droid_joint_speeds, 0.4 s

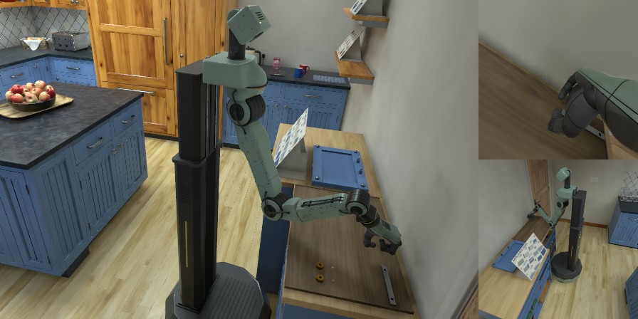R joints 18 21 104 21 -91 -18, 662 -84 66, 2 11 -99, 99 16 4, 14, tips 22 32 129, 23 80 131, 8 52 89, -13 48 79. Torso joints 634. Base. Camera 421 -1133 912, -26 84 -48, 94 33 6

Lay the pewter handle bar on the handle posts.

[0.31, 0.31, -0.52, 0.14, 0.11, -0.28, 0.87, 0.000, 0.000, 0.000, 0.000, 0.000, 0.000, 0.000, 0.000, 0.000, 0.000, 0.000, 0.000, 0.000, 0.000, 0.000, 0.000]
